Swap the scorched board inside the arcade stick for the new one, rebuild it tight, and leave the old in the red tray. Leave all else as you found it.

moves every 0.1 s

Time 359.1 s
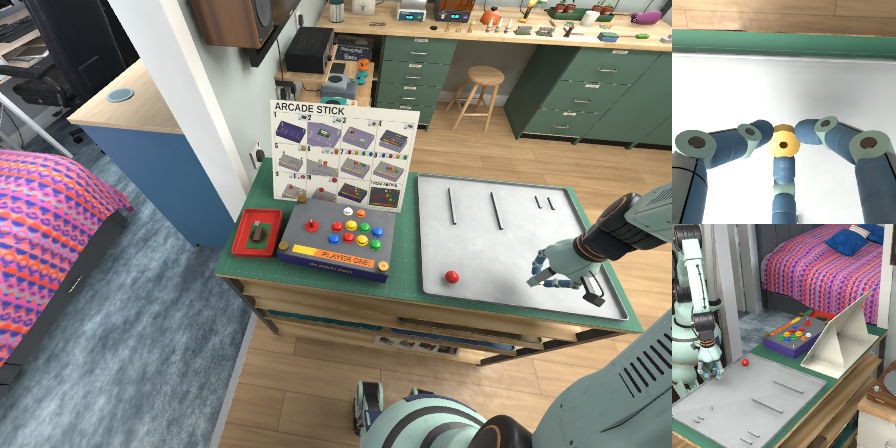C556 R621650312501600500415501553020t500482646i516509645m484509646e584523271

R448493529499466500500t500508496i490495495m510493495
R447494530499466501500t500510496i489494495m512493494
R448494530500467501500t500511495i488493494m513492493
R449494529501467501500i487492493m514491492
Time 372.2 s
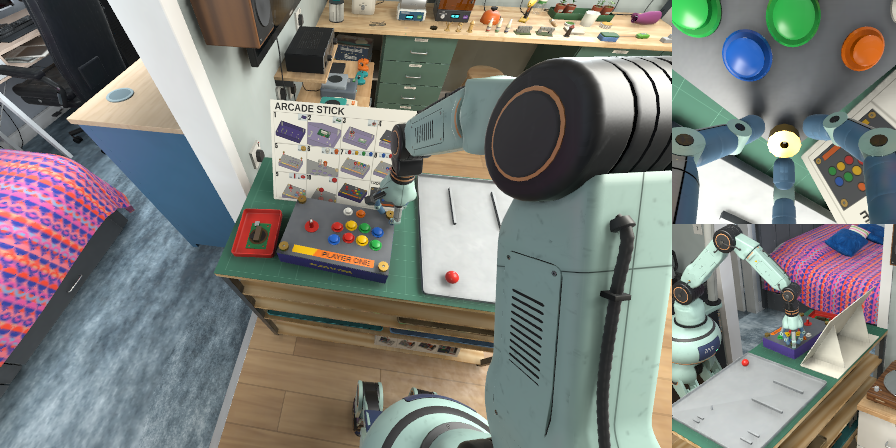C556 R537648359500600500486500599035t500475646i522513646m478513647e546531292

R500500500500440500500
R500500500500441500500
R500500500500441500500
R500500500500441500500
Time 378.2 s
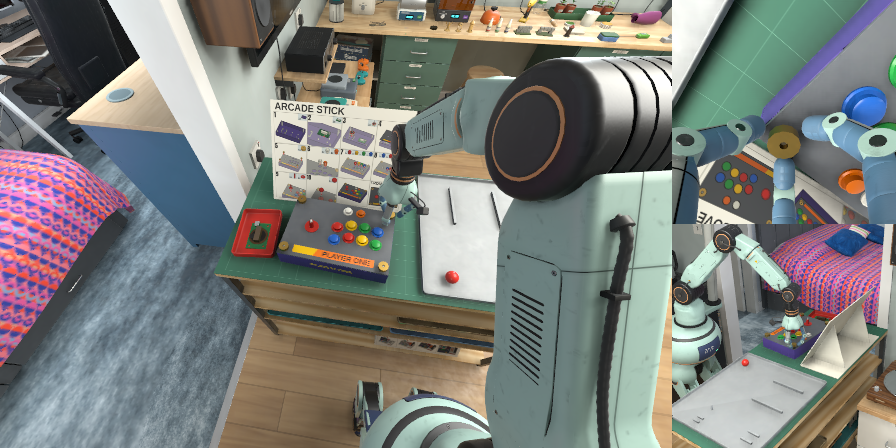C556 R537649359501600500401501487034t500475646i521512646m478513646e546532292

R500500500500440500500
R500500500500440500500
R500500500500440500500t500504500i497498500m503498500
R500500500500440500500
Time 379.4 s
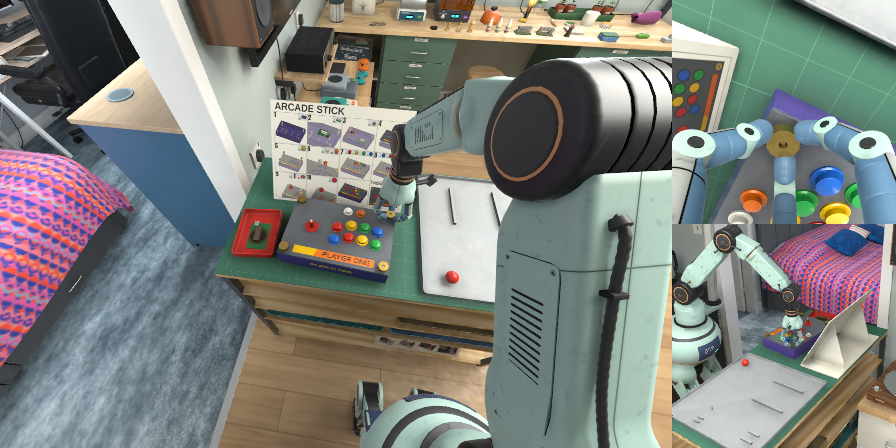C556 R537649359501600500464500407020t500482646i515509645m485510645e546532292

R500499500501558500500m513491493
R501499500500560500500i487493493
R501499500500560500500m512491493
R501499500500559500500i488492493
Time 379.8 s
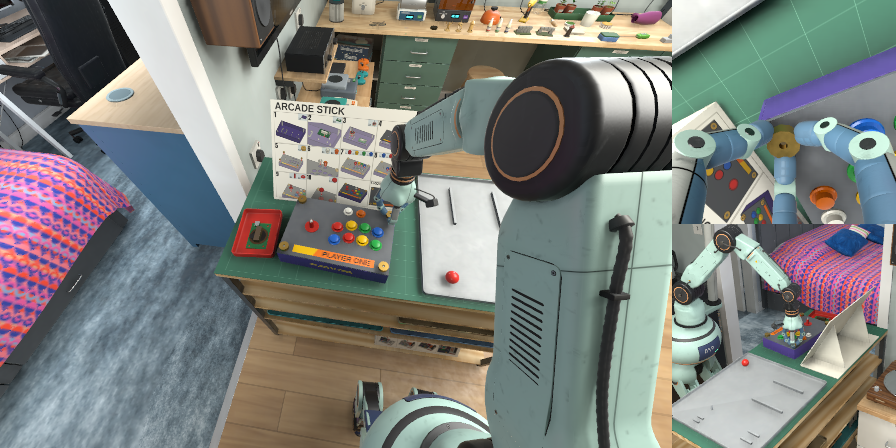C556 R538649359501600500405501469019t500482646i514509645m485510646e546532292

R500499500500560500500
R501499500500560500500
R501499500500560500500
R501499499500559500500
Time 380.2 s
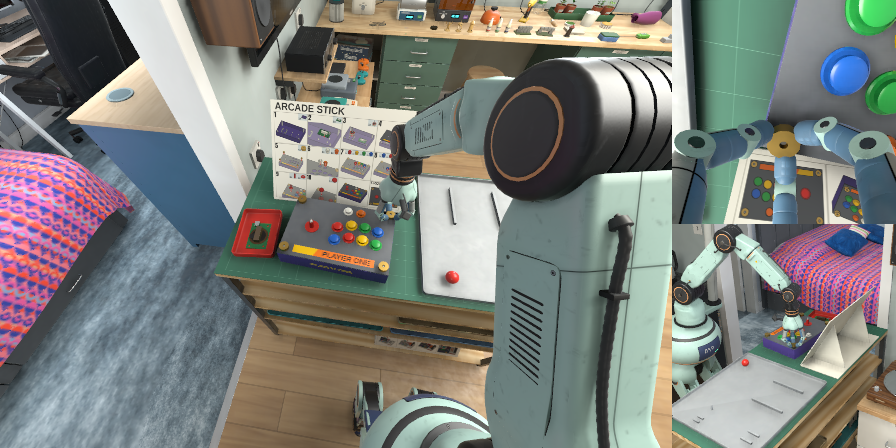C556 R538649359501600500417501556019t500482646i515509645m485510646e546532292

R501499499500560500500
R501499499500560501500m512489492
R501499499500559501500
R501499499500560500500
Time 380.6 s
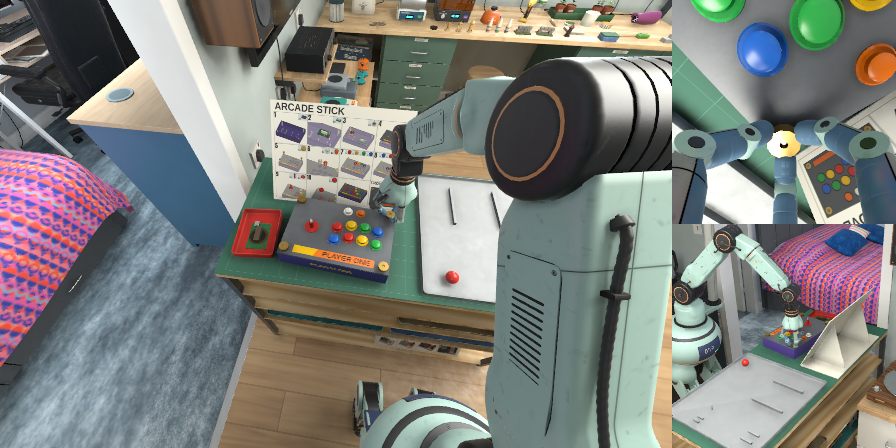C556 R538649359500600500491500600019t500482646i515509645m485510645e546532292

R500499499500560500500
R500499499500560500500
R500499499500559500500
R500499499500559500500
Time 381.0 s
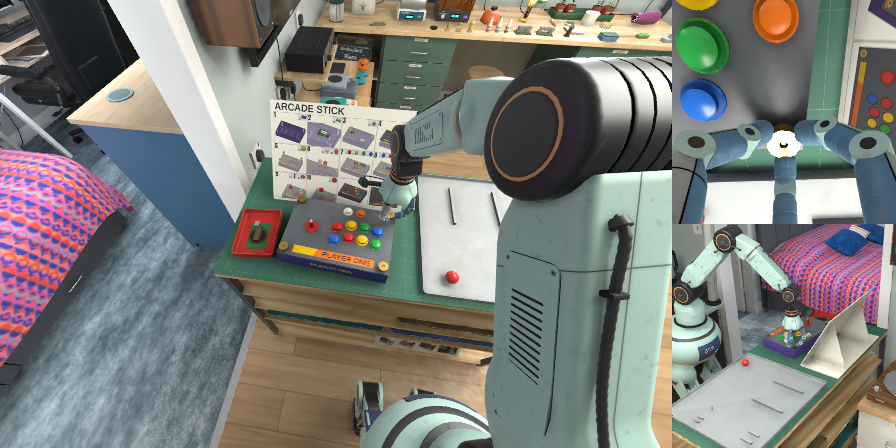C556 R537649359501600500572499569019t500482646i515509645m485510645e546532292

R500499499500560501500
R500499499500560501500
R500499499500560500500
R500499499500560500500t500508496i490494495m508492495
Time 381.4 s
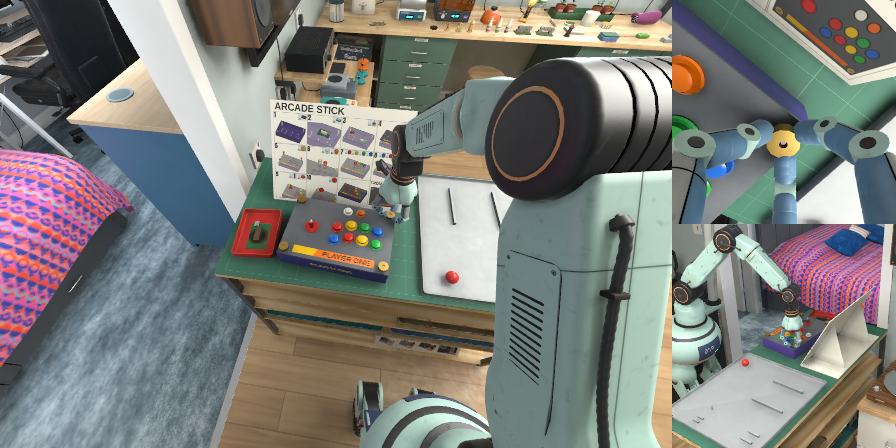C556 R538649359500600500599500486019t500482646i515509645m485510645e546532292

R500499500500560500500t500503499i497498499m503497499
R500499500500551500500t500499500i501501500m499501500
R500499500500510500500t500497500i503502500m497502500
R500500500500465500500t500496500i503502500m497502500
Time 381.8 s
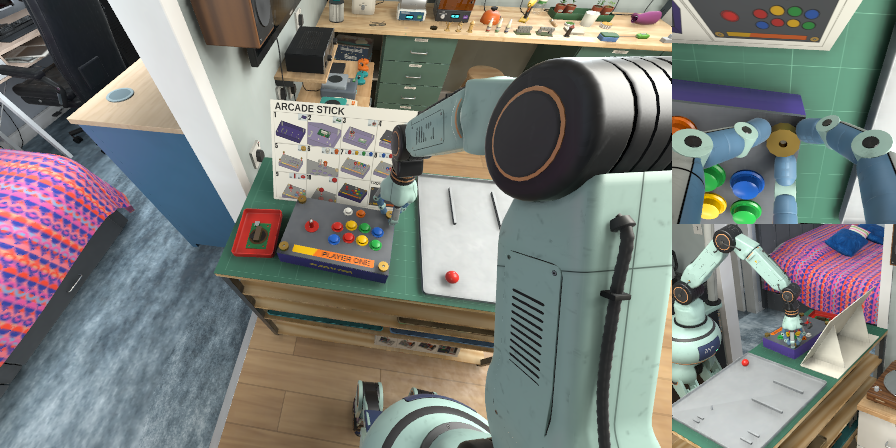C556 R538649359500600500586500449025t500479646i517510645m483511645e546532292

R500500500500445500500
R500500500500440500500i502501500m498501500
R500500500500439500500t500498500i502501500m498501500
R500500500500440500500i502502501m497501501
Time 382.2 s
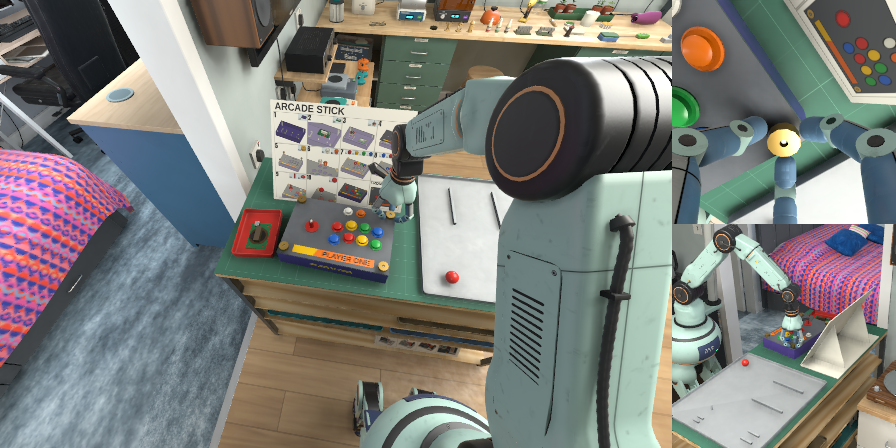C556 R538649359500600500594500535030t500476646i520511646m481512646e546532292

R500500500500440500500i502501501
R500500500500440500500i502501501
R500500500500440500500t500499500m499500500
R500500500500440500500
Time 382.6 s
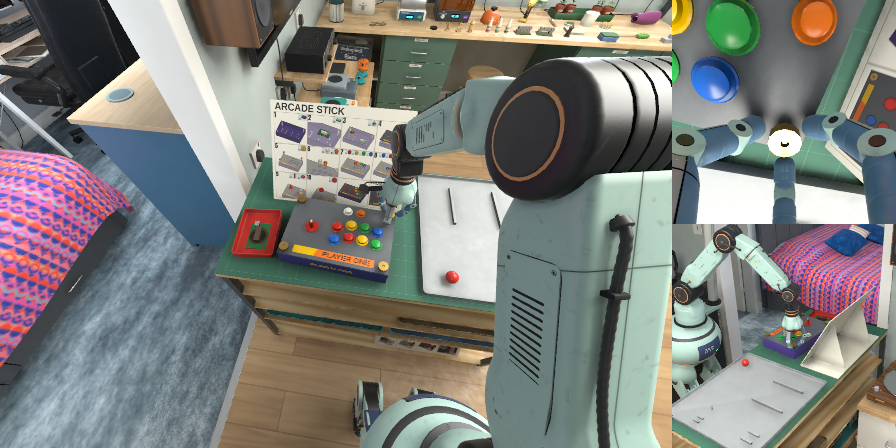C556 R538649359500600500531500595034t500475646i522512647m479513647e546532292

R500500500500440500500m499500500
R500500500500441500500
R500500500500441500500
R500500500500441500500
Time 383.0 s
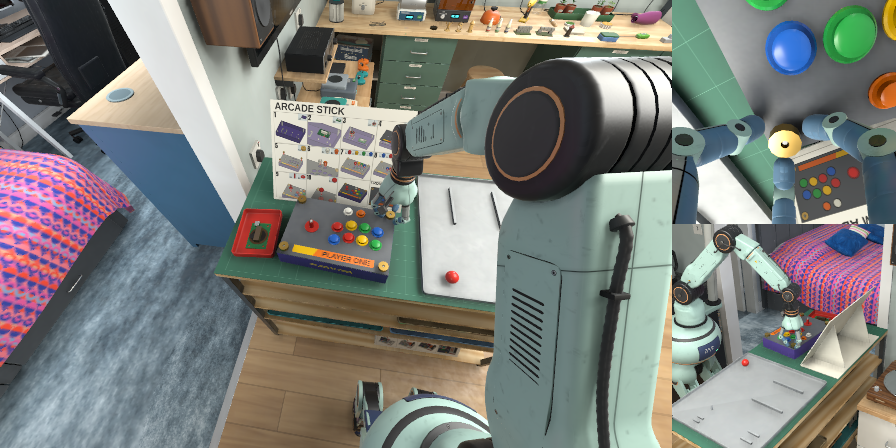C556 R538649359500600500445500584035t500475646i522512647m478513646e546532292

R500500500500440500500
R500500500500440500500
R500500500500440500500
R500500500501440500500
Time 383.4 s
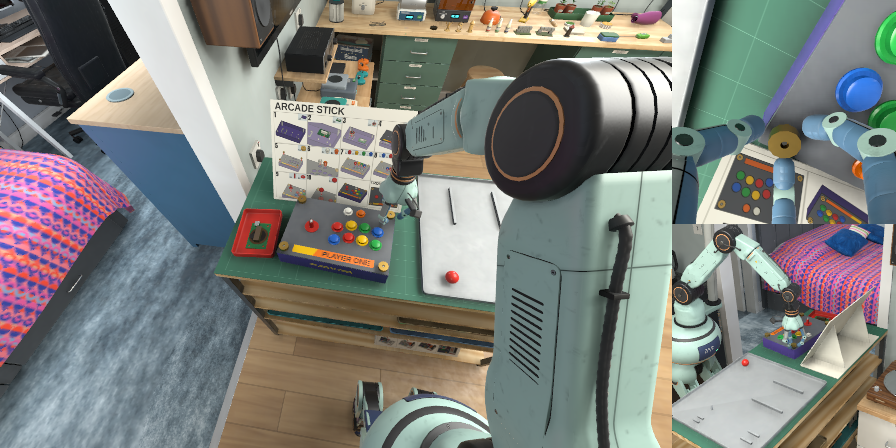C556 R538649359500600500400500509035t500475646i522512647m478513646e546532292

R500500500501440500500
R500500500500441499500
R500500500500441499500
R500500500500440500500t500504500i496498500m504498500
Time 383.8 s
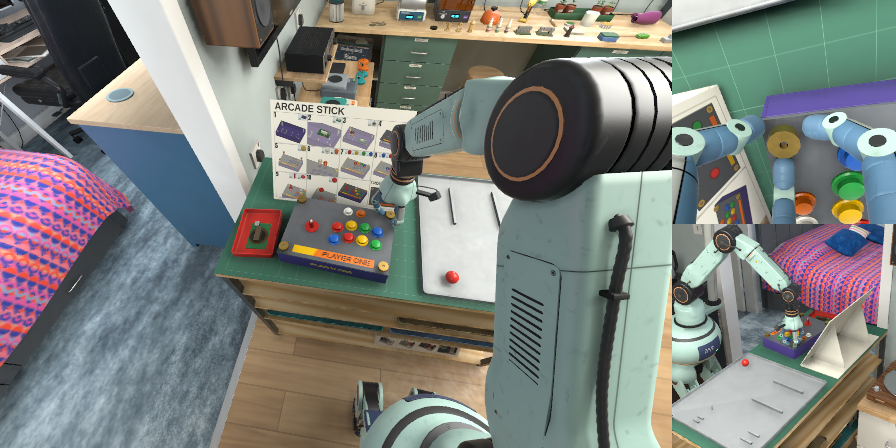C556 R538649359501600500431500428034t500475646i522512647m478513646e546532292

R500500500500440500500
R500500500500445500500t500504500i495498500m504497500
R500500500500465500500t500504500i495497500m504497500
Rt500504500m504498500
